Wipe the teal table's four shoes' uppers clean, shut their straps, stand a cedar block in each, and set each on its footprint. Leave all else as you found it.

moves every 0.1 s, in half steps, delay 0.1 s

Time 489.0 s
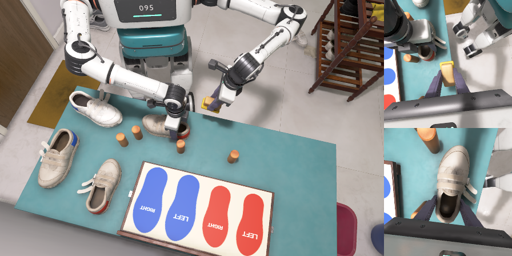C566 R493737352500600500528500596068e424649374 L527709368472596507525500597033e593655420

R500456500
R500424500
R498398499
R499384502502496501500
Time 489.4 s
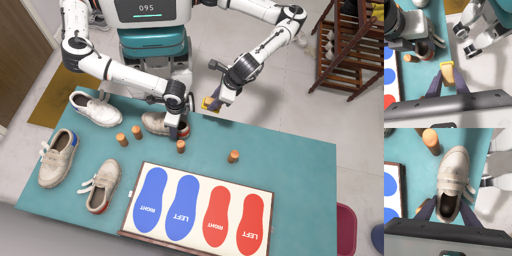C566 R493728352500600500528500596068e423645374 L527709368472596507525500597033e593655420

R498388503502488501500
R492408507499464502500
R484432512499440502500
R481464517500426500500
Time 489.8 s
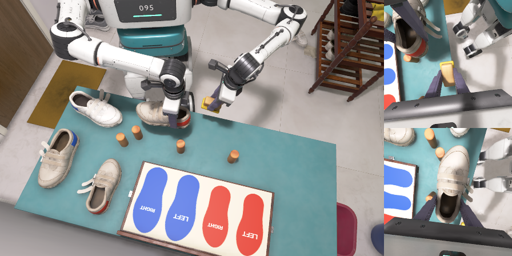C566 R492705353500600500515500599068e421634376 L527709368472596507525500597033e593655420

R481488517502422501500
R480500516502420501500e477502496
R480500516502420501500
R479498518501420503500
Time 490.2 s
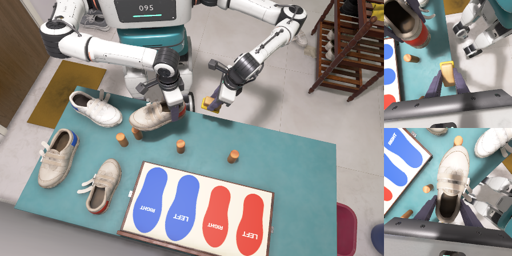C566 R488700357500600500458500591068e415633376 L527709368472596507525500597033e593655420

R479500518501420503500
R481500517500422500500
R480498516500422500500
R480498516501420503500
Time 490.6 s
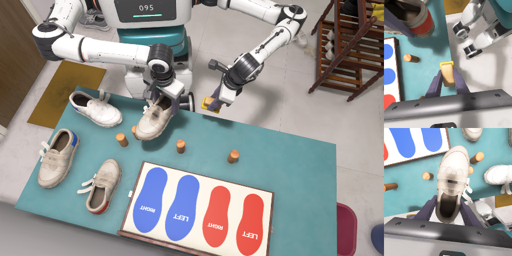C566 R484700360500600500414500551068e410634375 L527709368472596507525500597033e593655420

R481498517501420503500
R481500517500420500500
R480500516500420500500e475504500
R480498516500420500500e477502501
